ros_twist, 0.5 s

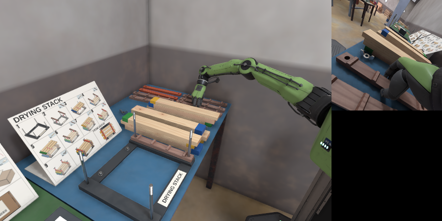R 368 -631 18, 0 1 -100, 64 77 1, 26, tips 15 25 124, 24 66 126, 6 66 125, -10 40 58. Base. Camera 742 410 609, -14 -86 -50, -99 15 3

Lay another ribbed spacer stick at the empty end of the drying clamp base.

twist: {linear: {x: 0.001, y: 0.000, z: 0.081}, angular: {x: 0.00, y: 0.00, z: 0.00}}
gripper: {position: 0.011}
thumb: {thumb_x: 0.000, thumb_y: 0.000, thumb_z: 0.000}
index: {index_x: 0.000, index_y: 0.000, index_z: 0.000}
middle: {middle_x: 0.000, middle_y: 0.000, middle_z: 0.000}
ring: {ring_x: 0.000, ring_y: 0.000, ring_z: 0.000}
cmd_vel: {linear: {x: 0.000, y: 0.000}, angular: {z: 0.000}}
